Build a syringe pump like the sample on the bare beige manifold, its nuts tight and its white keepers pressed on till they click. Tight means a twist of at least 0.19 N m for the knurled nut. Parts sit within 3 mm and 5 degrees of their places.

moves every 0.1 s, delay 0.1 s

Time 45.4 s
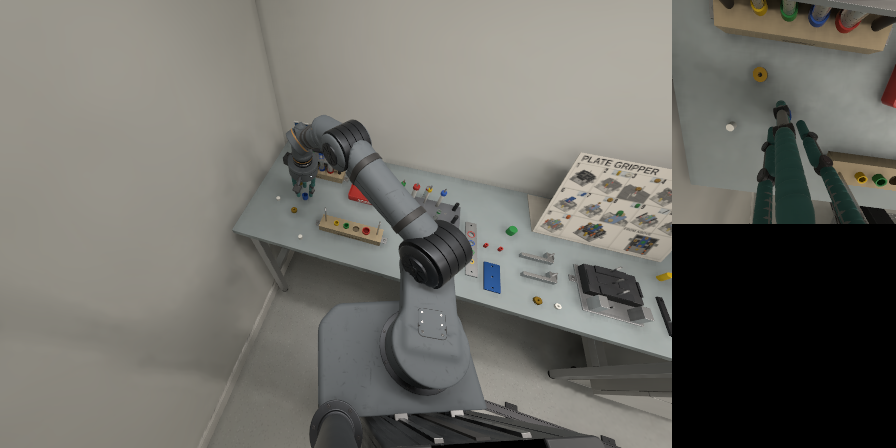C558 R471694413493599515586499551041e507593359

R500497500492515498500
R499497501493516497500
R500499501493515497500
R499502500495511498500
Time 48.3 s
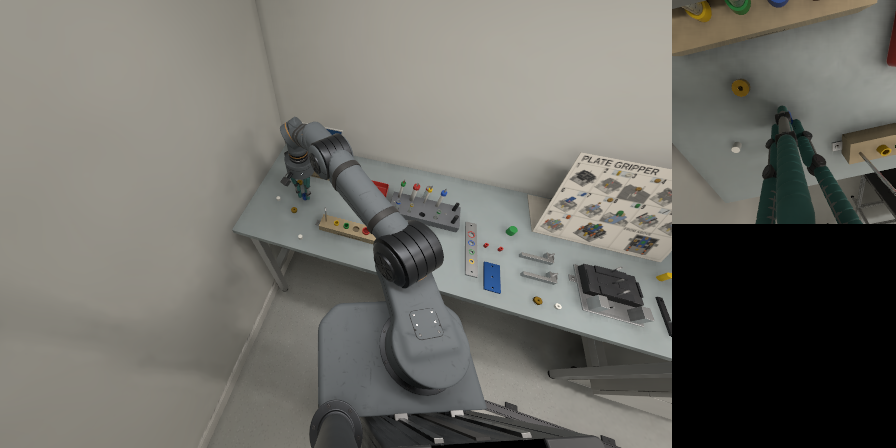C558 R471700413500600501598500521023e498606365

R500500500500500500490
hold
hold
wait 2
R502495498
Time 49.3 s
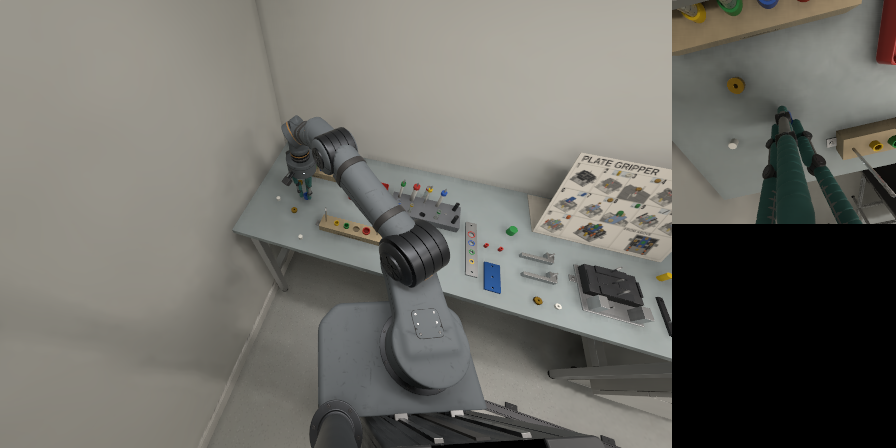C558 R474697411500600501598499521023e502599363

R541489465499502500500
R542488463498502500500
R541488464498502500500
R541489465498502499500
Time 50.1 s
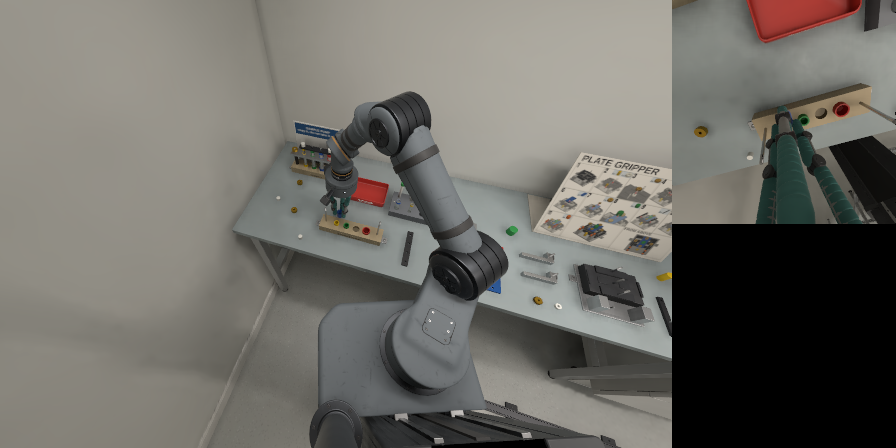C558 R510686379500600501599500515023e533567344

R527504478499501500500
R515509487499501500500
R506510495
R501507499
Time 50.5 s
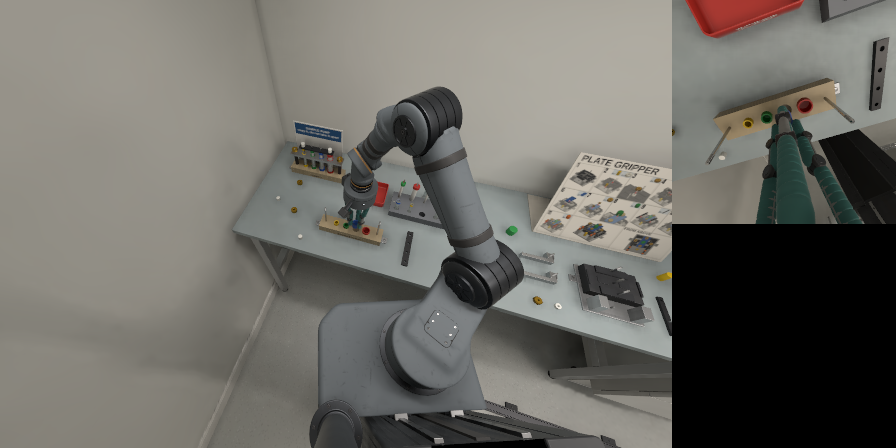C558 R520688371499600500599501513023e538566341

R500503500
R500501500
R501501500
hold
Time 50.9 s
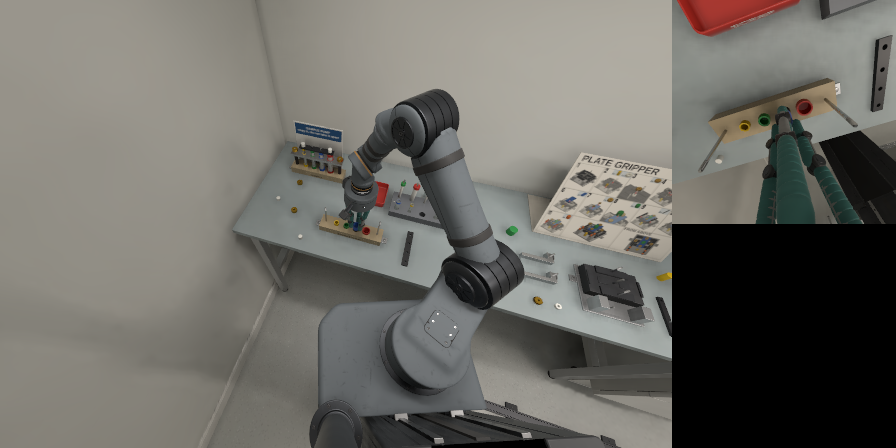C558 R520690370500600500599500513023e537567342

hold
hold
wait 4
R499502500
R499504500
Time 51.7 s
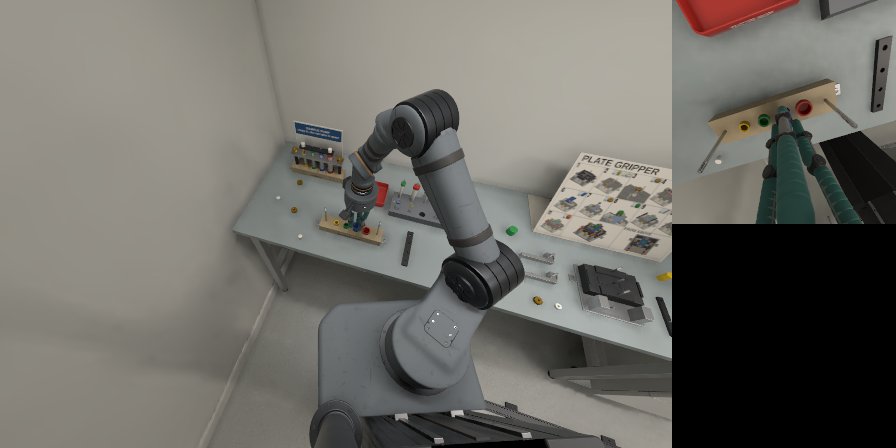C558 R521690370500600500599500513023e537567342

R500504500
R500504500
R500504500
R500503500
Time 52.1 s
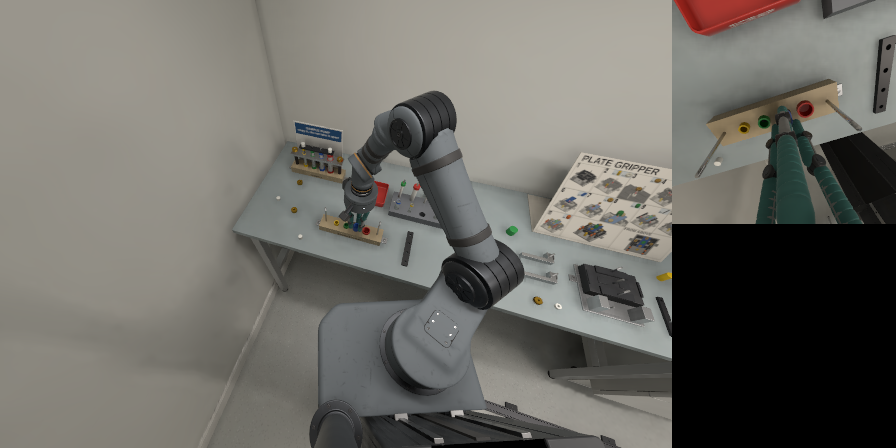C558 R520692370500600500599500513023e537568343

R500504500
R500505500
hold
hold
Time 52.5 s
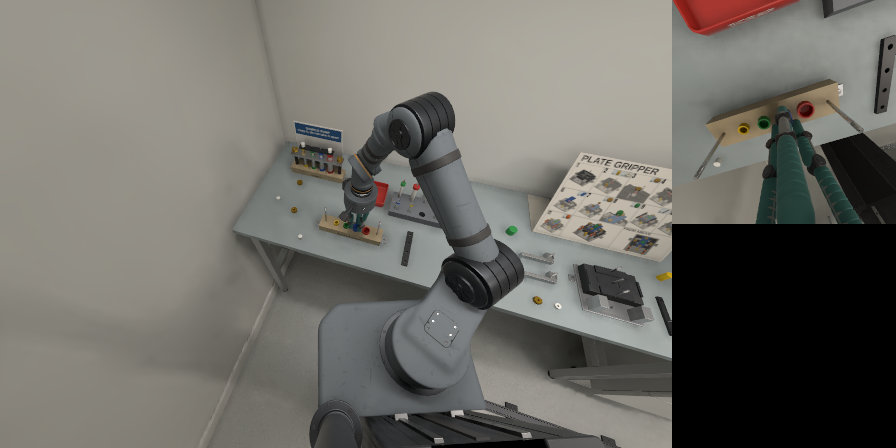C557 R520692371499600500599501513023e537569343

R500502500
R500498500
R500494500
R501491499
R500494500
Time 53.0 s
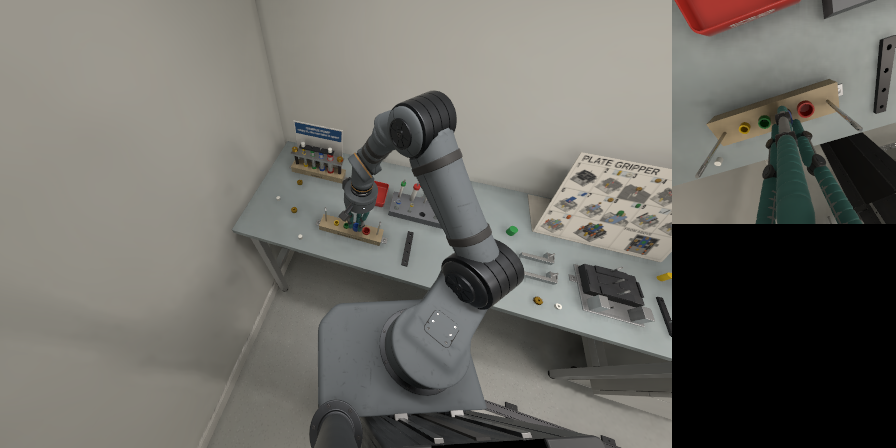C558 R520691370500600500599500513023e537568342

R500499500
hold
R500501500
R500501500
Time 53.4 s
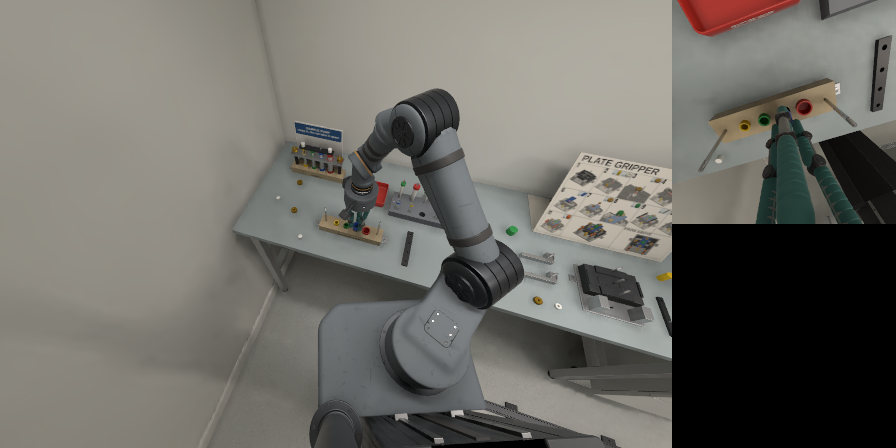C558 R521690370500600500599500513023e537567342

hold
hold
hold
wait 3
R500502500500500501500
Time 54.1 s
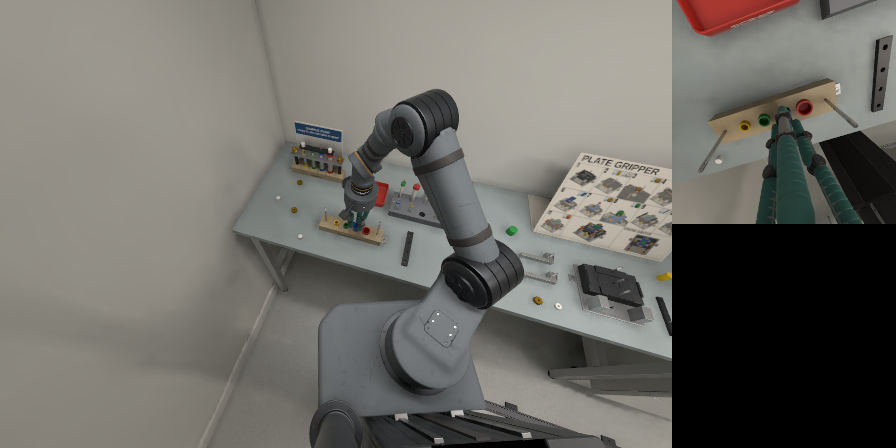C558 R520690370500600500599500513023e537567342

R501504501
R501504500500500501500
R500504500500500501500
R500504500
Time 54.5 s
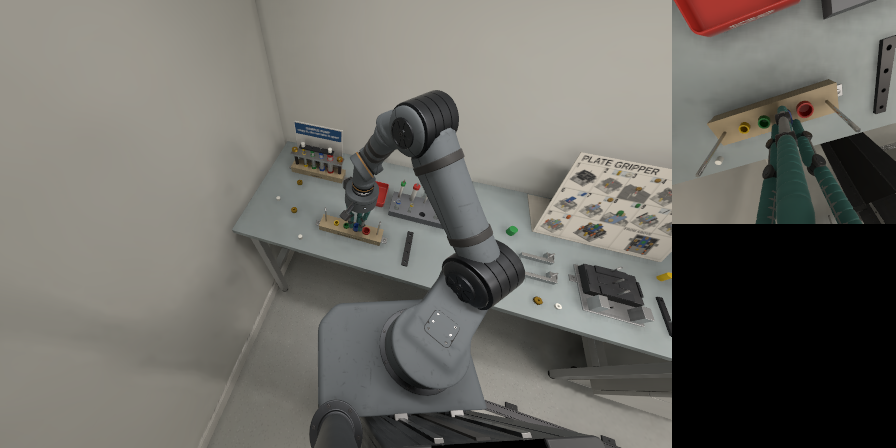C558 R521691370498600500599502512023e538568342

R500503500
R500503500
R500504500
hold
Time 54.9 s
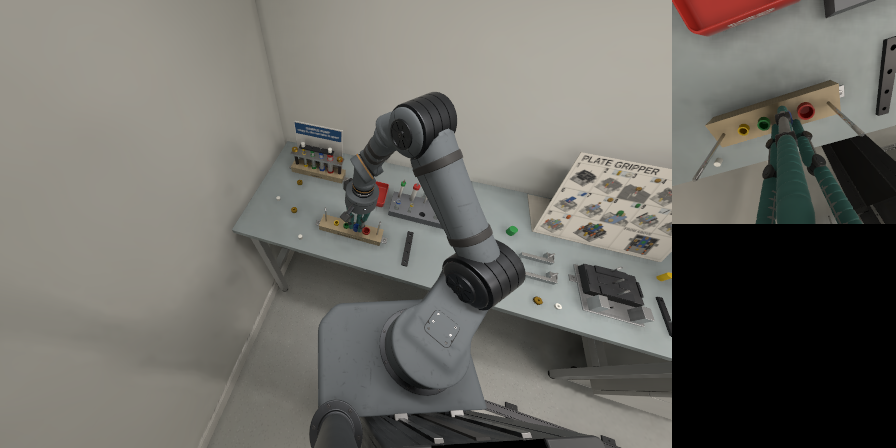C558 R521693370498600500599502513023e538569343

hold
hold
R500502499
R500504499
R500505500
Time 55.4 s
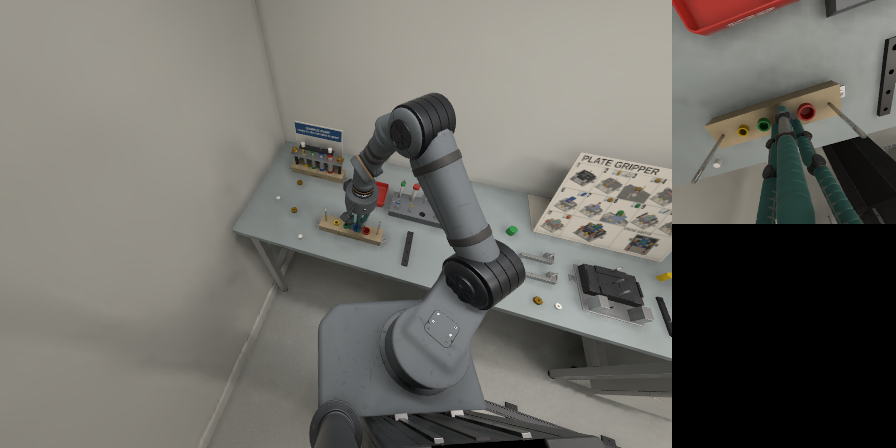C558 R521694370498600500599502513023e537569343

R500504500499500500514
R500502500500500500508
hold
hold
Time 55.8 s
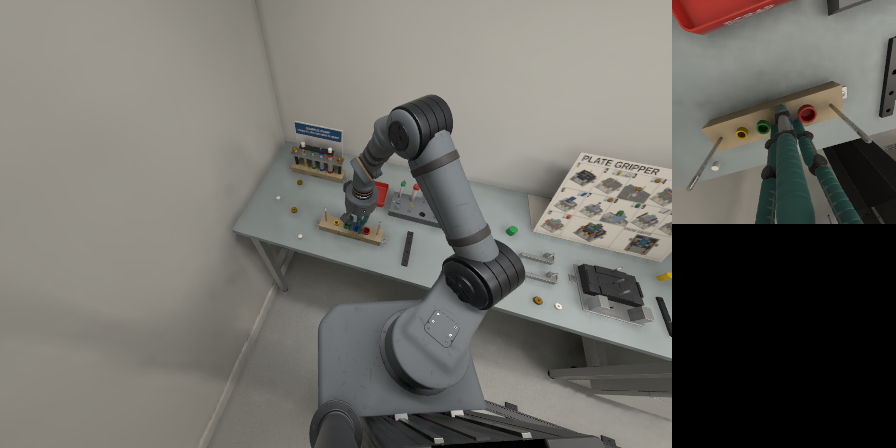C558 R521695370498600500599502513031e537571344

hold
hold
R500494500
R502488501500500500503
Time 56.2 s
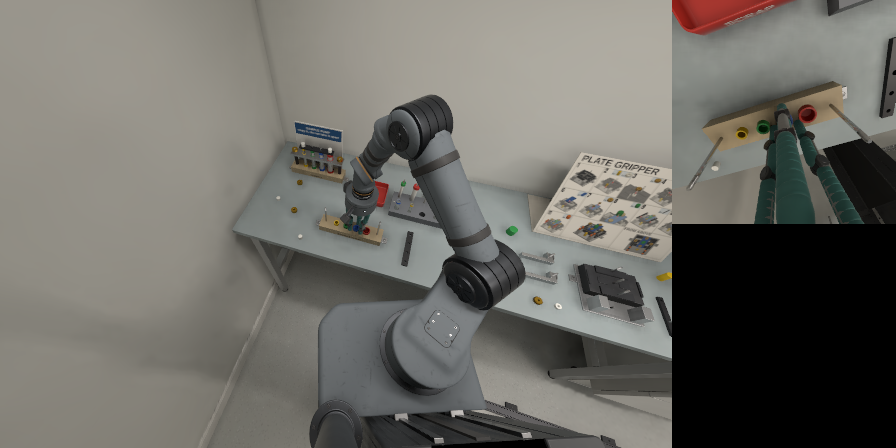C558 R521694370498600500599502513031e537570344

R509487505500499500500
R519490511
R530490518500498500500
R539488523500498499500
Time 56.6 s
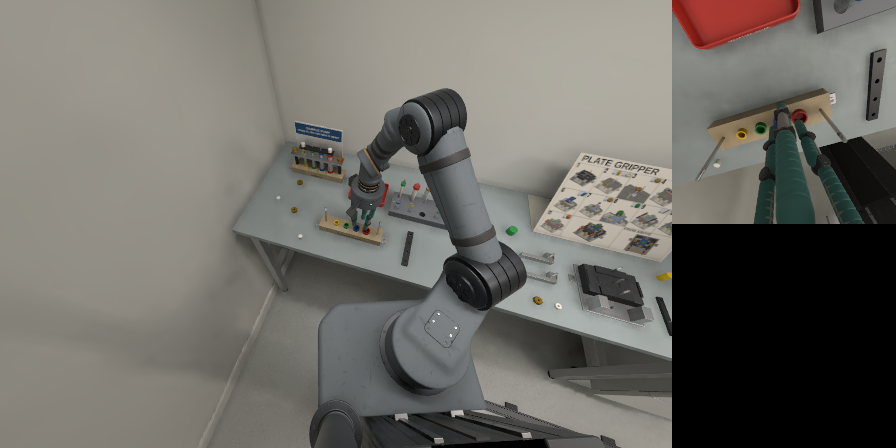C558 R527690374498600500599502514034e541567343

R543487525500498499500
R544487526500497499500
R544487527500497499500
R543488526501498499500
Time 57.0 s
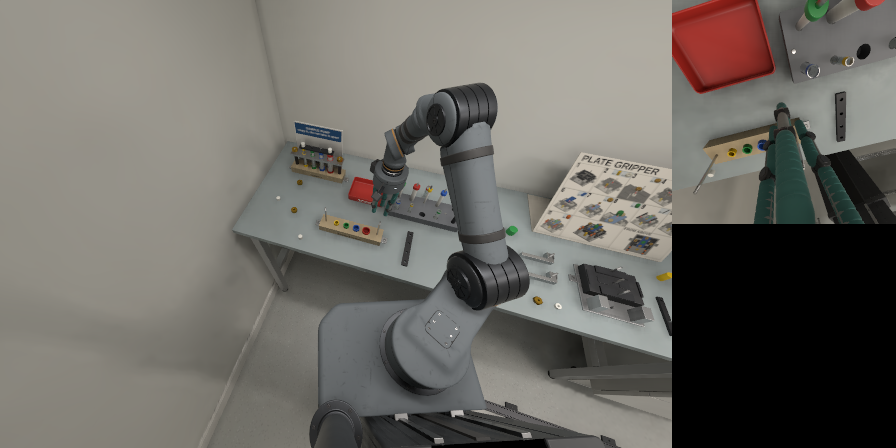C558 R548683386499600499598501519034e557566347

R536490522501498499500
R528493516
R517499510500499499500
R508504505
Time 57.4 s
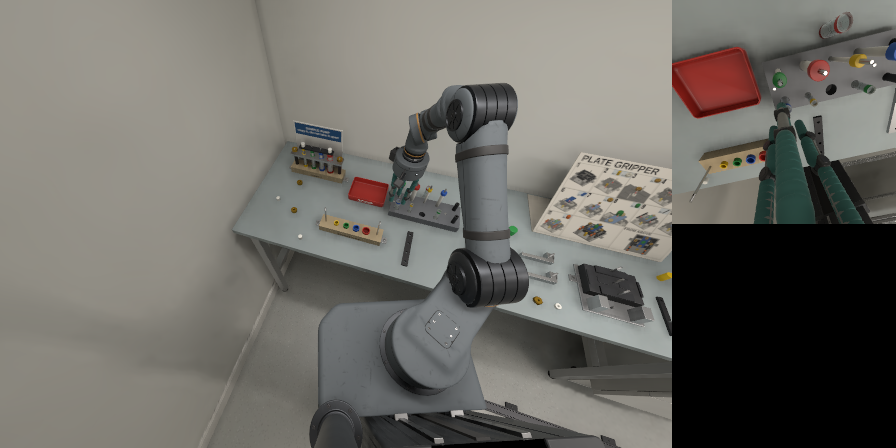C558 R561680393499600500598501521034e564567349

R502504502
R500502501501500499500e500502498
Re501503496
hold
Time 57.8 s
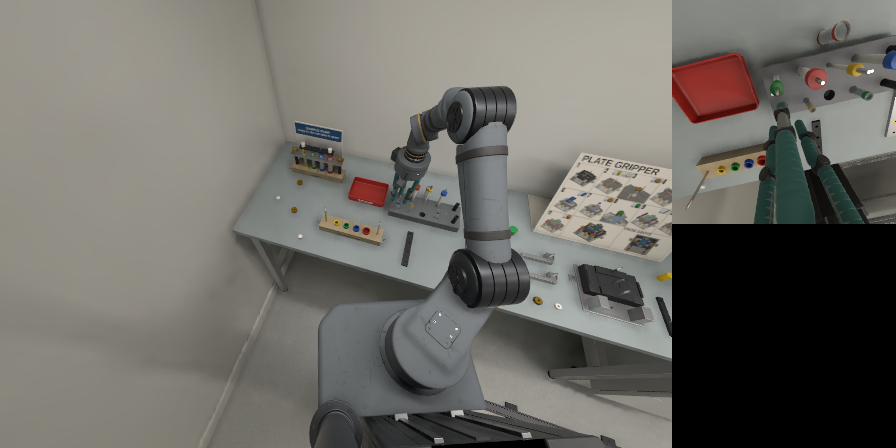C558 R561682394500600500598500521034e565569349

hold
hold
hold
hold
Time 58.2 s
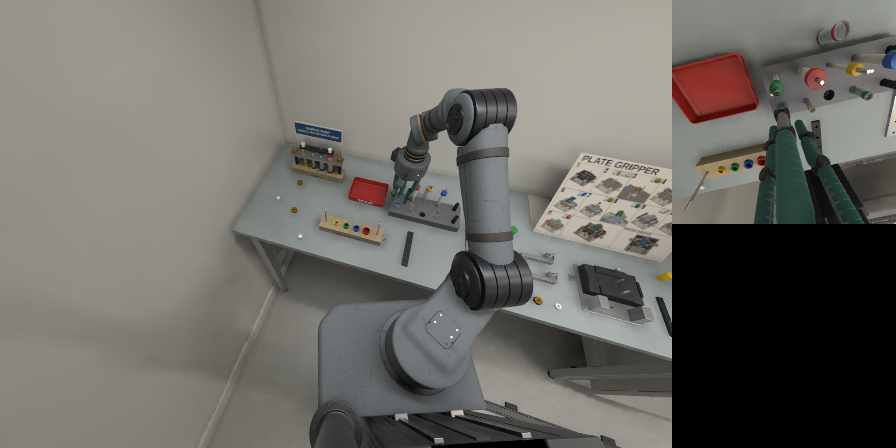C558 R561682394500600500598500521034e565569349

R500508500
R500516500
R500519500
R500517500
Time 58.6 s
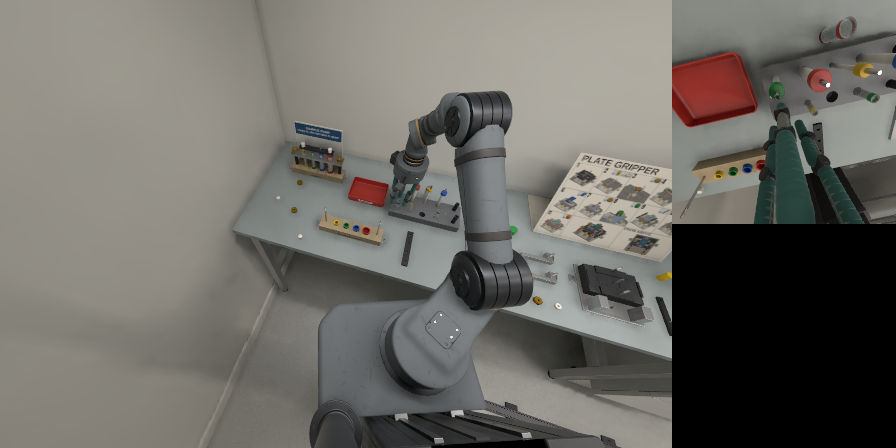C558 R561687393500600500598500521034e564572351

R500511500
R500504500
hold
hold
hold
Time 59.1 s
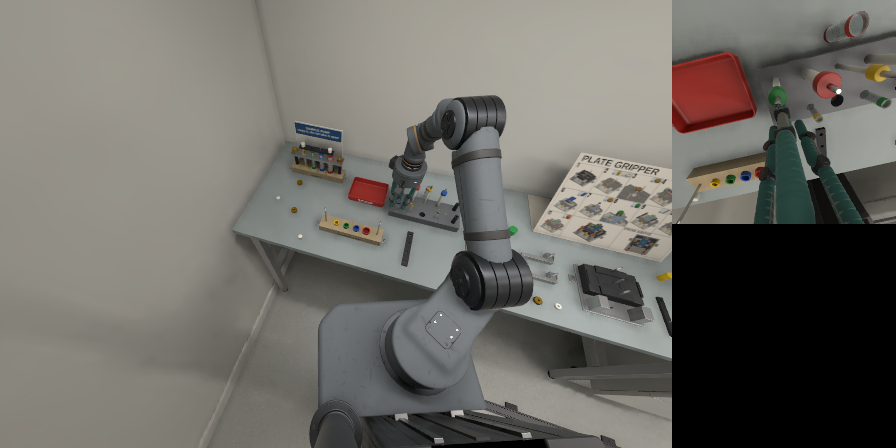C558 R561690394500600500598500521034e564574352

R500500500500500500475
hold
hold
hold
hold
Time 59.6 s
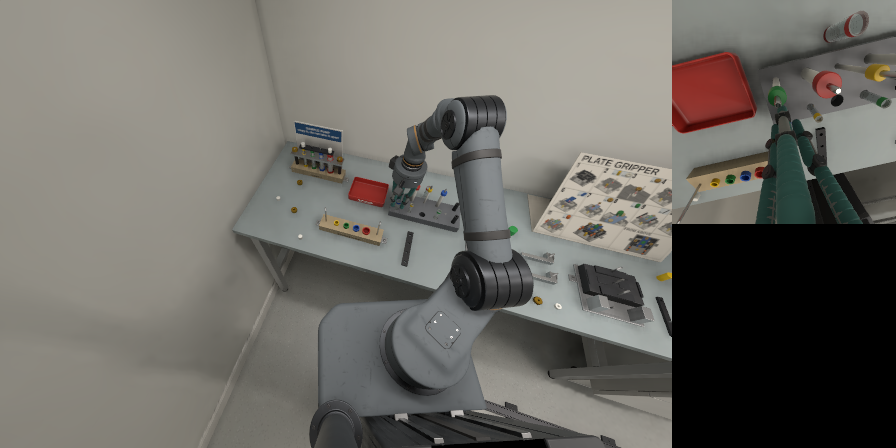C558 R561690394500600500598500521018e564574352

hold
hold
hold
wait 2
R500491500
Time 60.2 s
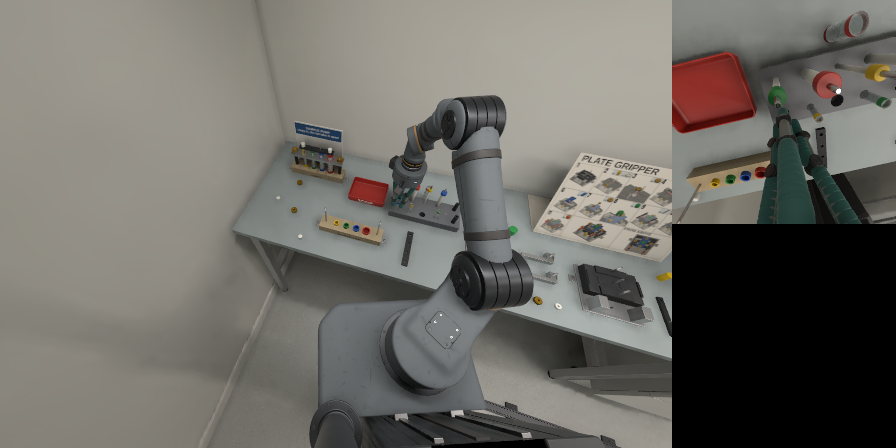C558 R561690394500600500598500521016e564574352

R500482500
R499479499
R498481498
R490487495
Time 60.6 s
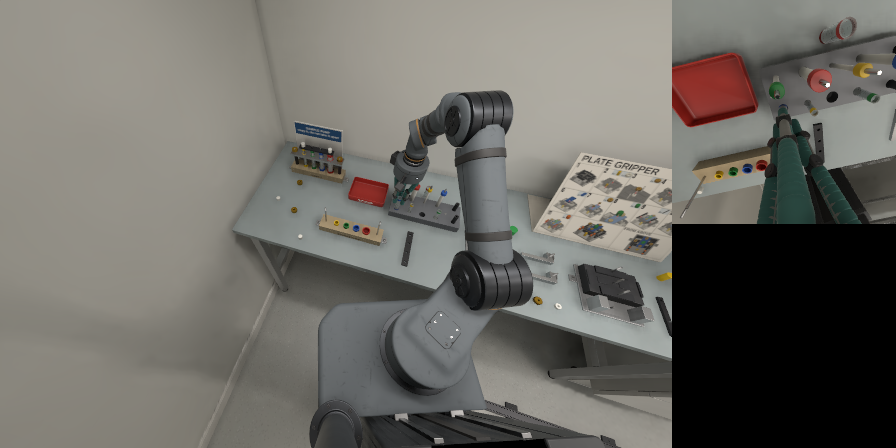C558 R561684394500600501598500521016e565570350

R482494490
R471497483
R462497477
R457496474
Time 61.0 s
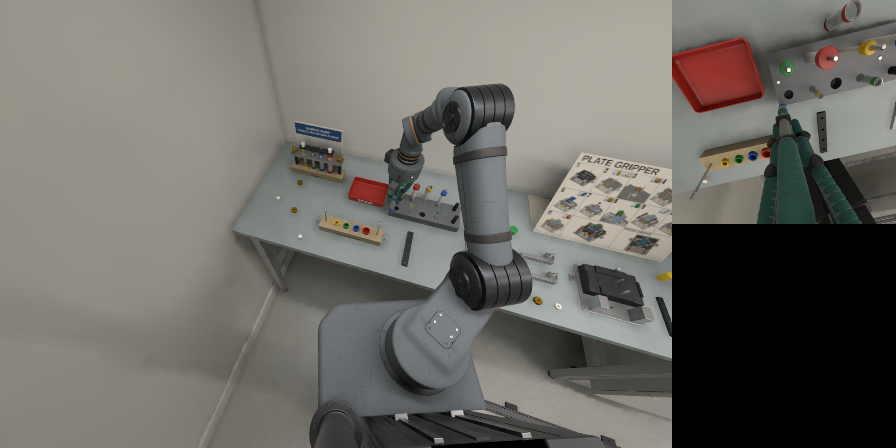C558 R551680388500600501598500521017e557564345

R456496474
R456497474
R458497475
R463498478
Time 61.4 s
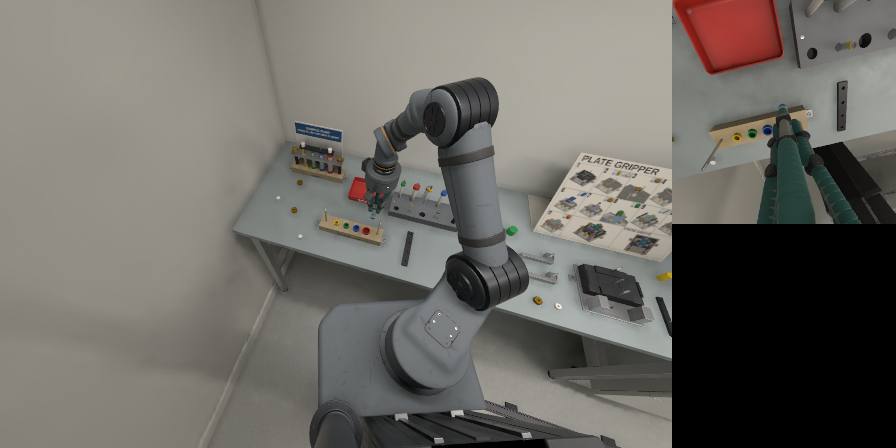C558 R532678377501600501598499521016e546560339

R471499483
R482502489
R492503495
R498503498
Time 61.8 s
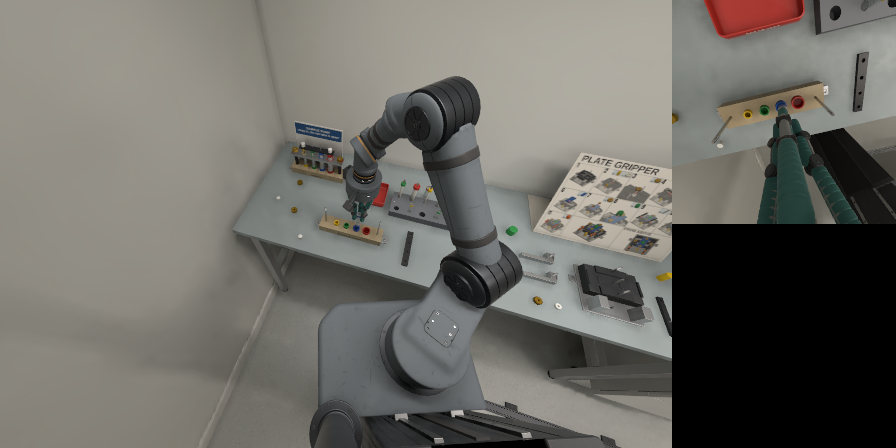C558 R521678371501600501598499521016e541559337

R500502500
hold
R500501501
R500501500
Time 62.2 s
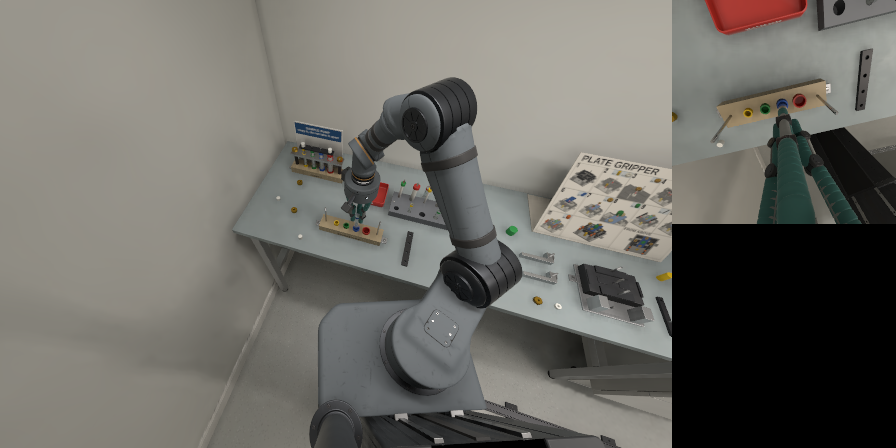C558 R521679370500600500598500521016e540560337

hold
hold
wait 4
R500502500
R500504500
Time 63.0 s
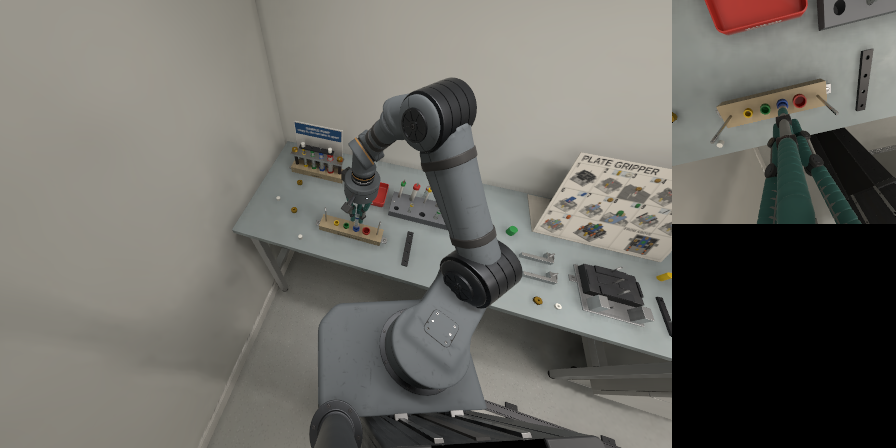C558 R521679370500600500598500521016e540560338

R500504500
R500503500
R500503500
R500504500
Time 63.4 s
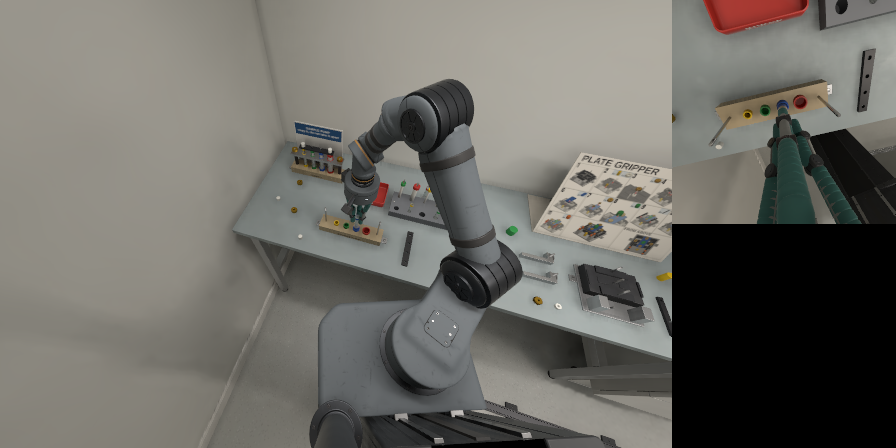C558 R521681370500600500598500521016e539561338

R500504500
R500503500
R500502500
hold
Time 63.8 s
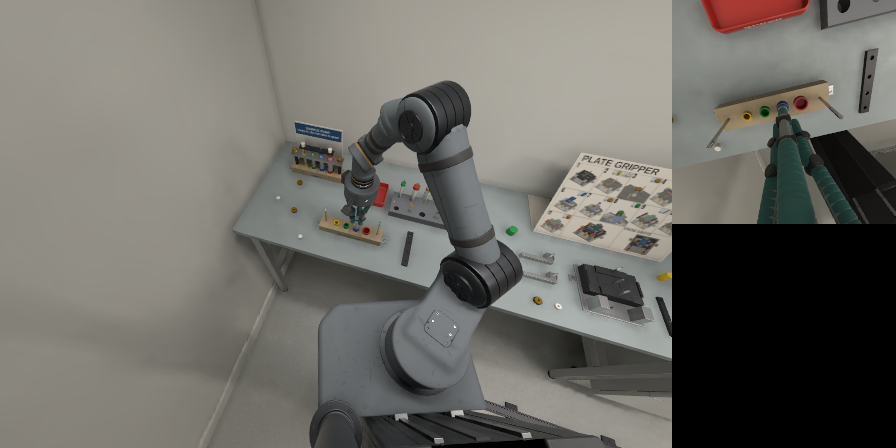C558 R521683370500600500598500521016e539562339

hold
hold
R500505500
R500509500
R500508500
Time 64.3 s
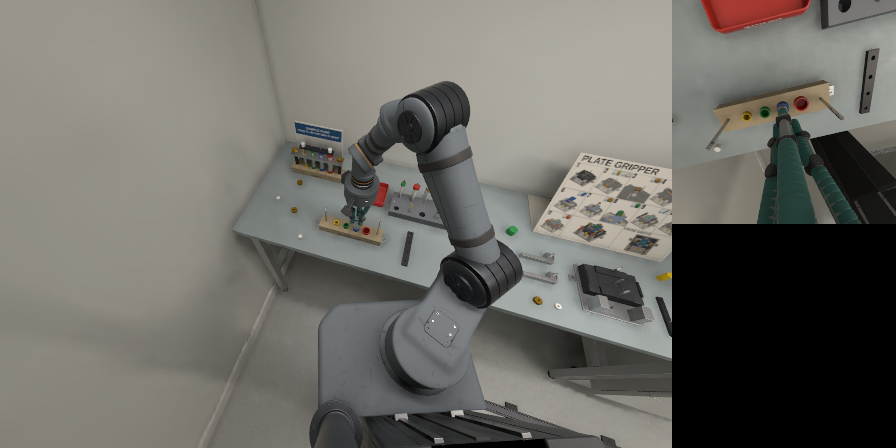C558 R521684370500600500598500521016e538563340

R500505500500500500515
R500502500500500500508
hold
hold
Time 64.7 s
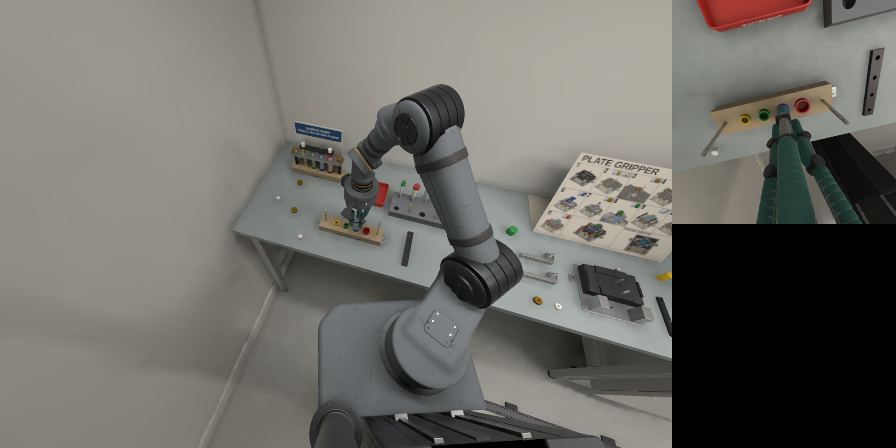C558 R521686370500600500598500521023e538564340

hold
hold
R501492500
R501484500
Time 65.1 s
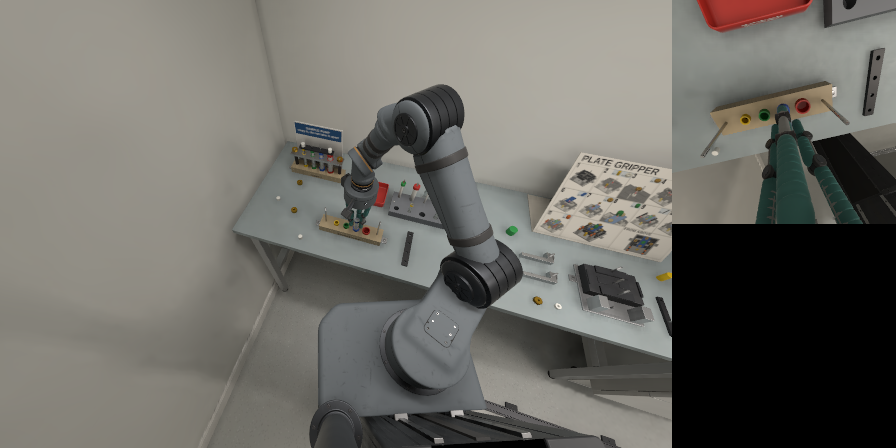C558 R521686370500600500598500521024e538564340

R501482500
R503484501500500500504
R512487505
R523489509
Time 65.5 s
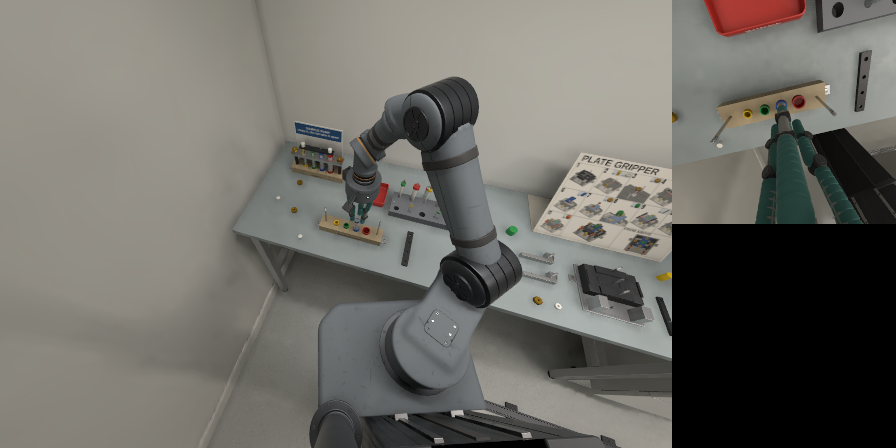C558 R522678371500600501598500521028e540560337

R535494513
R543499516
R546503518e529507507
R546504519
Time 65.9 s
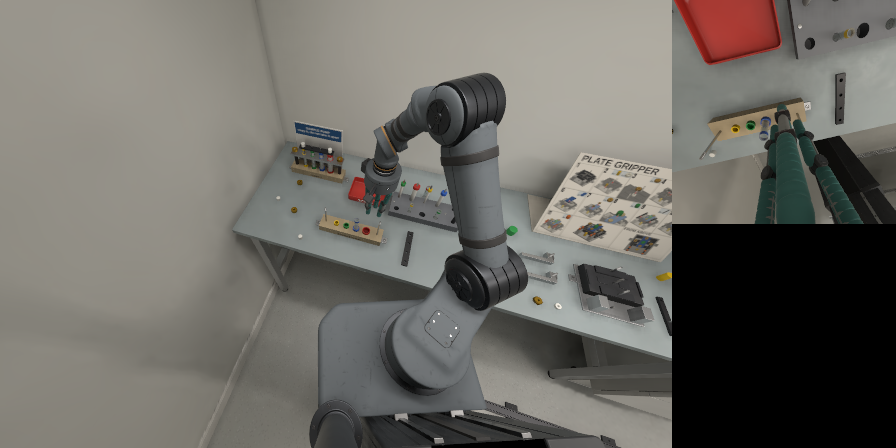C558 R540677378500600500598500521028e553560339

R546504518
R546504518
R545505518
R543504517
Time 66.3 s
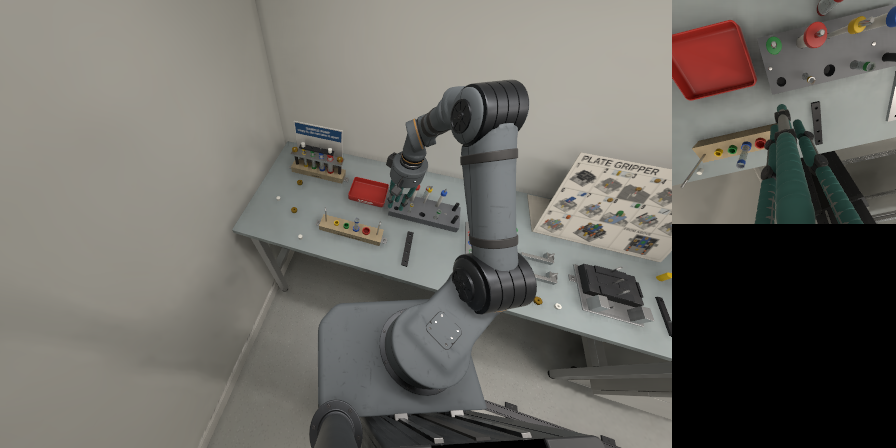C558 R558678384500600500598500521028e562562342

R536504514
R527504510
R516505506
R507506503
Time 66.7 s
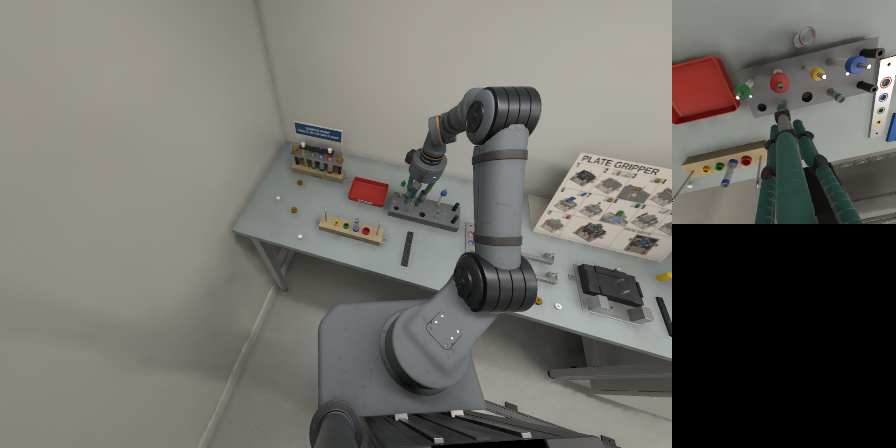C558 R572680389500600500598501521028e571566346

R502505501
hold
R499501500
hold
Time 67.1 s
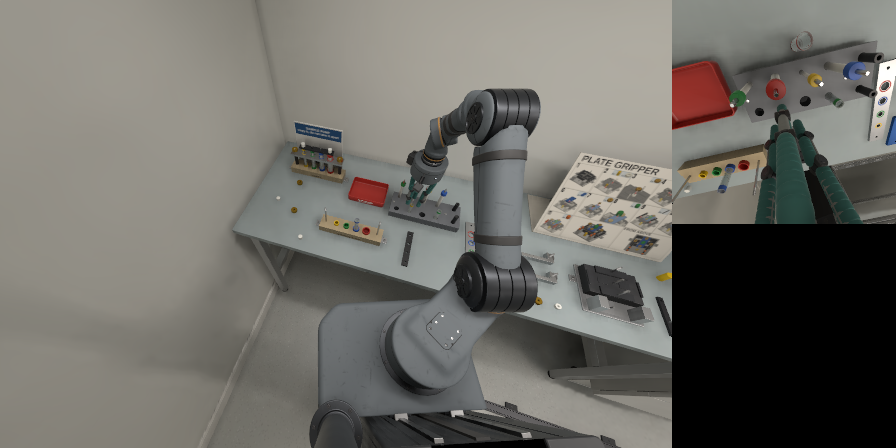C558 R574682390500600500598500521028e572568347

hold
hold
hold
R500507499
R499515499
